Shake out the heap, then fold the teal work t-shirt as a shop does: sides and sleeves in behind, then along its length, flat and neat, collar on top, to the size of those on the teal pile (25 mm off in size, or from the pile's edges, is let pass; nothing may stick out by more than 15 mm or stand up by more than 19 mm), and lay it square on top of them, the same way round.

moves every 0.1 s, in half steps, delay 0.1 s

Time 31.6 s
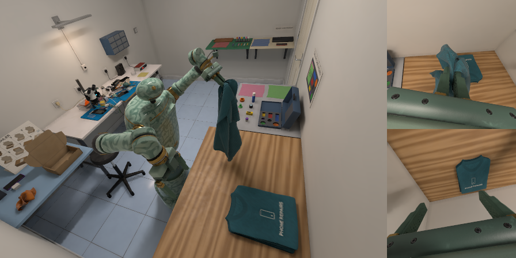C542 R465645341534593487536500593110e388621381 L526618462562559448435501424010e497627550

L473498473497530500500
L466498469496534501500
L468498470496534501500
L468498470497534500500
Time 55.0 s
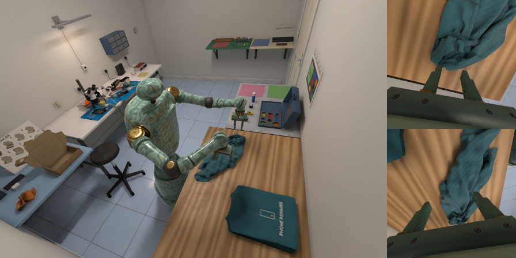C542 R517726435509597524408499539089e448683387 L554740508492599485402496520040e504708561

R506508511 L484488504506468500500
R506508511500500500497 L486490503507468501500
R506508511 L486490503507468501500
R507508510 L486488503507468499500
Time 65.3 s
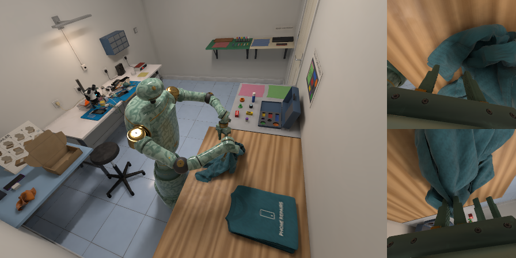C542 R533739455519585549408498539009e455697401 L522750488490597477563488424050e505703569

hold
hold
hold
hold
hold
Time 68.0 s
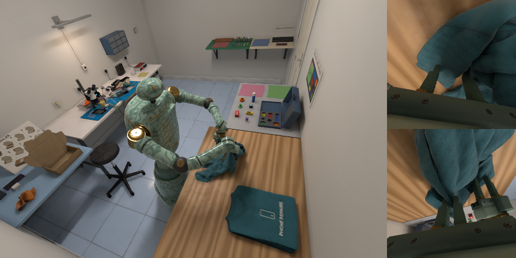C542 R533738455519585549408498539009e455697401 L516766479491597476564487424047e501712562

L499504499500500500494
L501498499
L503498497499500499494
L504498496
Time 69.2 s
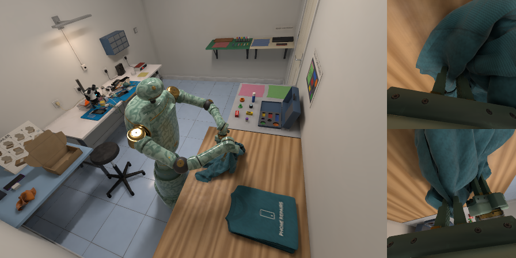C542 R533739455519585549408498539009e455697401 L518767476491597476564487424014e502713558

L501500499500500500495
hold
L499498501500500500497
hold
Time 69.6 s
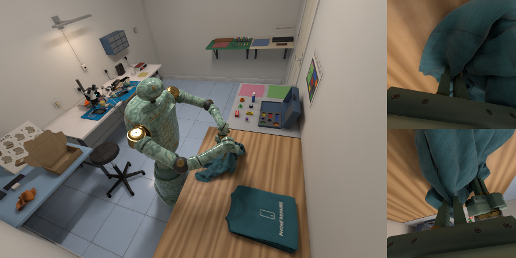C542 R533738455519585549408498539009e455697401 L519767476491597476564487424004e502712558

hold
hold
L499500499499500499497
R497496497500500500497 L499492504500506497500
R493488493500500500497 L500478511501518496500
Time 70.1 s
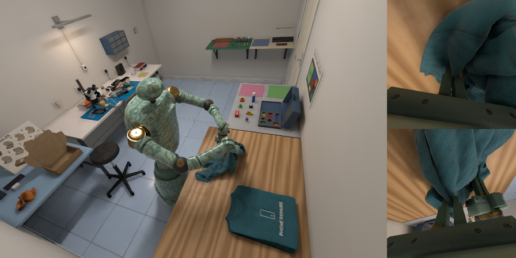C542 R533738455519585549408498539008e455697401 L519766476491597476562487423004e502712559

R492482489501500499497 L500470517500528494500
R490482487 L500466520500532492500
R489484486 L499466518500532492500
R489482486 L501466518501532493500
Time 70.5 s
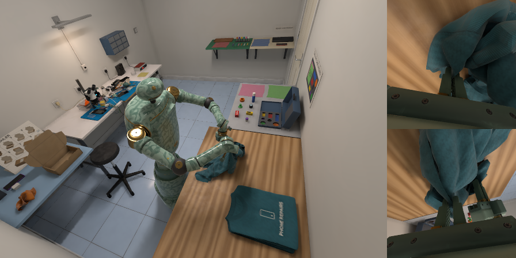C542 R531735452519585550408498539008e453696397 L519759480492597478542483411004e503708562

R490482487 L500466517500532494500
R489482489e493500490 L499466518500532494500
R490482487 L501466518501530493500
R490482487 L500466517500532492500
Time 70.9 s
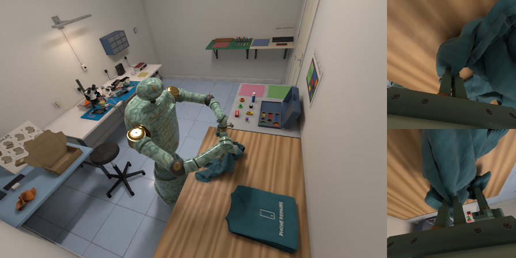C542 R529731449519585549408498539008e451695394 L519752484492598480519482403004e505704564

R490482487 L501466518500532492500
R489482486 L501464518501532493500e504488510
R489482486500498500500 L499466518501532493500
R490482487 L499466518501530493500
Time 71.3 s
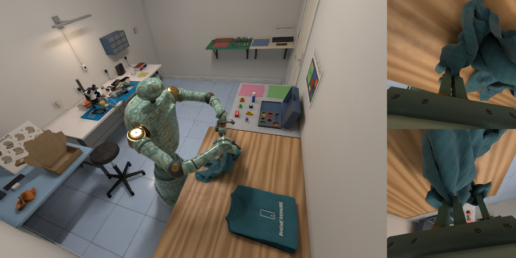C542 R527728446519585550408498538008e449693391 L519745488493598483493482402004e506701567

R490478487 L504464518499530493500
R489474489 L506462517494530491500
R487470490 L507460516492528491500
R486468491 L508460514492528491500
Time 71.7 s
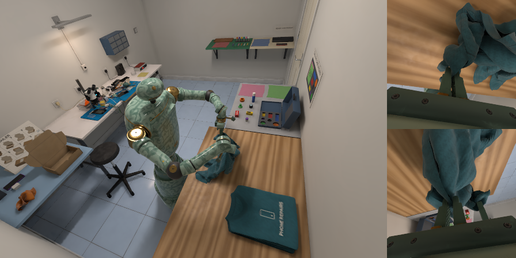C542 R525723443519585550408498538008e448691389 L520736492495598480470480407004e506698571

R486468491 L510460516492528491500
R487468490 L508460517492530491500
R487470490 L507460516492530491500
R487468490 L508460514490528493500
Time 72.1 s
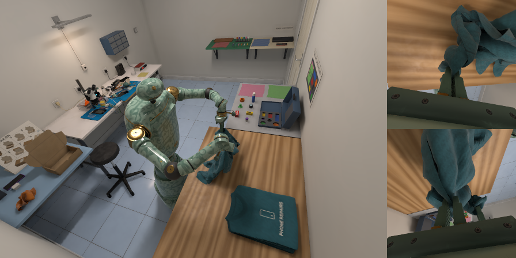C542 R522716441519585550408498538008e446688386 L523727495497597475449477417004e505695576

R487468490 L507460516490528493500
R487468490 L507460516492528491500
R487468490 L507458516492528491500e496496513
R486468491 L507458516492528491500
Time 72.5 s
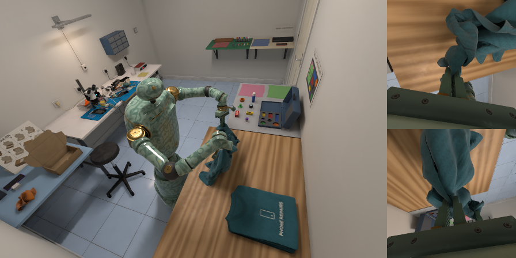C542 R519709439519585550408498538008e445684384 L524718498497595468431475432004e505693580

R486468491 L507460516492528491500
R487468490 L508460514490528490500
R487470490 L508460517489528491500
R487470490 L507460516490530493500
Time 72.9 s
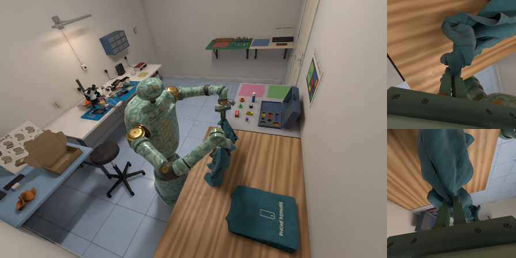C542 R517703436519585550408498538008e443681382 L526710502496592462416476451004e504691583

R487468490 L507460516492530491500
R487468490 L507458516492528491500
R486460491500500497500 L507452516490526490500
R486442494503500492500 L510436516489524486500
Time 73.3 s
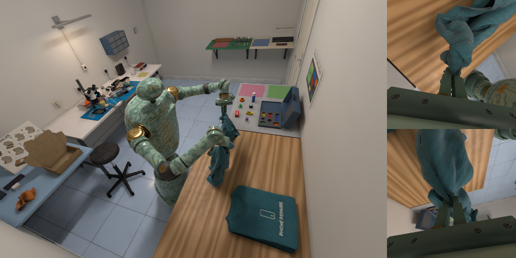C542 R514695434519585550408499538008e441677380 L528700505493590457406479472004e504688584

R486428494503502489500 L511424514486520483500e504478501
R486424494504502487500 L513418513485520482500e504478499
R486426494504502487500 L514420514486520483500e504474499
R486426494504502487500 L511418514486520483500e504472499
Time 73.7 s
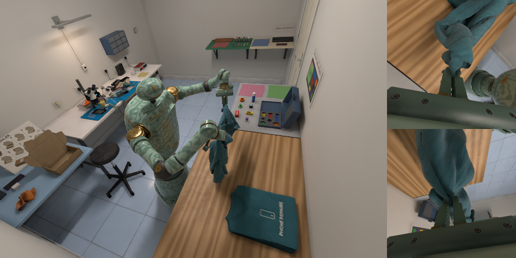C542 R511679433528581552408506540008e438672377 L531683509497586448401490489004e505683585

R486424494504502487500 L511418514485520482500
R486424494503502489500 L511420514485520482500
R486424494503502489500 L511420514486518483500
R486424494503502486500 L511418514486518483500
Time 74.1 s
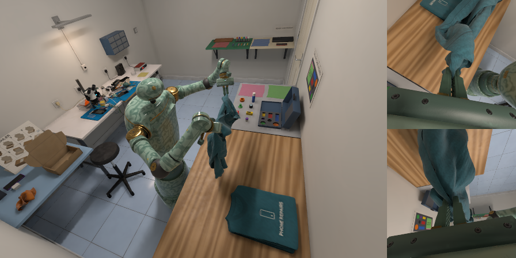C542 R509663432536577553410513541008e436665376 L534665512499579439400503505004e506676584

R487426493503502486500 L511418514485520482500
R486426494504500487500 L511418514485520482500e507468482
R486424494504500487500 L513418516486520483500e504464482
R486424494504502487500 L510418516486520483500e499454490
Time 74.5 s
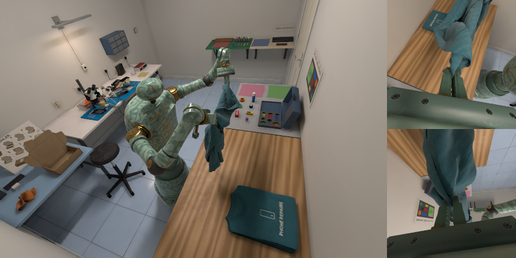C542 R506647430544571555412521543008e435658376 L536647515499572431403517519004e507667580

R487438496503502489500 L507434513487516484500e497462494
R492470497 L503468508e499480499
R499494499499500499497
R501500499 L501500501
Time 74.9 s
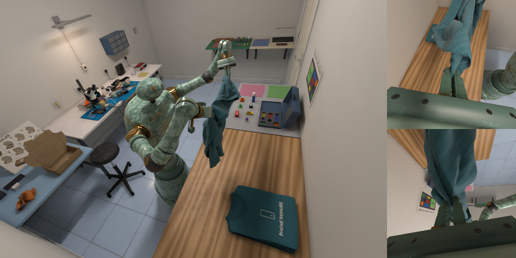C542 R504638430547568556413525543008e434655377 L537639516499568427406525525004e506662580

hold
R496500499500502500500
hold
hold
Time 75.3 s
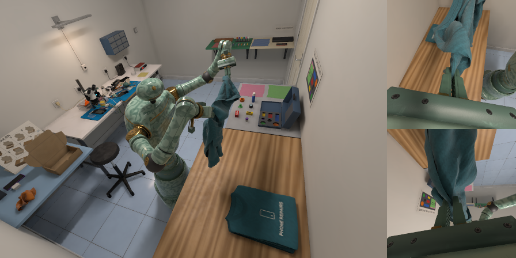C542 R504638430548568556414525544008e434655377 L537638516499568427406525525004e506662580

hold
R499500499
hold
R499494499 L499494501
